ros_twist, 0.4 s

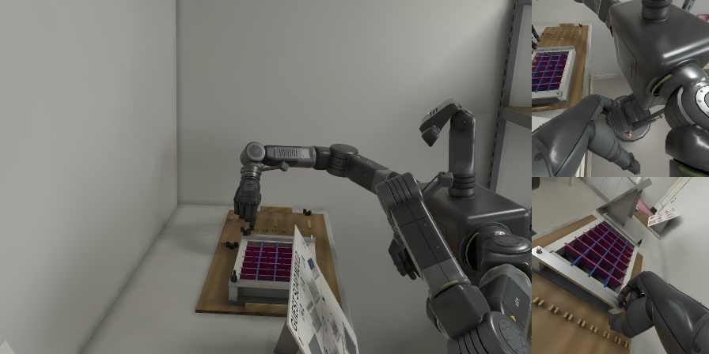R 475 -405 95, 0 0 -100, 25 97 0, 19, tips 15 21 124, 16 66 124, 6 44 74, -10 40 66, -21 39 59. L 193 198 201, -51 28 -81, 5 95 30, 96, tips 15 12 123, 21 -106 124, 4 -106 125, -13 -107 122, -28 -104 102. Base. Camera 730 1139 659, -18 -95 -25, -98 18 4

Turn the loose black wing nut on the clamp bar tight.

right_twist: {linear: {x: 0.040, y: 0.011, z: -0.001}, angular: {x: 0.00, y: 0.00, z: 0.00}}
right_gripper: {position: 0.024}
right_thumb: {thumb_x: 0.000, thumb_y: 0.000, thumb_z: 0.000}
right_index: {index_x: -0.003, index_y: 0.014, index_z: 0.001}
right_middle: {middle_x: 0.000, middle_y: 0.000, middle_z: 0.000}
right_ring: {ring_x: 0.000, ring_y: 0.000, ring_z: 0.000}
right_little: {little_x: 0.000, little_y: 0.000, little_z: 0.000}
left_twist: {linear: {x: 0.001, y: 0.000, z: 0.000}, angular: {x: 0.00, y: 0.00, z: 0.00}}
left_gripper: {position: 0.096}
left_thumb: {thumb_x: 0.000, thumb_y: 0.000, thumb_z: 0.000}
left_index: {index_x: 0.000, index_y: 0.000, index_z: 0.000}
left_middle: {middle_x: 0.000, middle_y: 0.000, middle_z: 0.000}
left_ring: {ring_x: 0.000, ring_y: 0.000, ring_z: 0.000}
left_little: {little_x: 0.000, little_y: 0.000, little_z: 0.000}
cmd_vel: {linear: {x: 0.000, y: 0.000}, angular: {z: 0.000}}
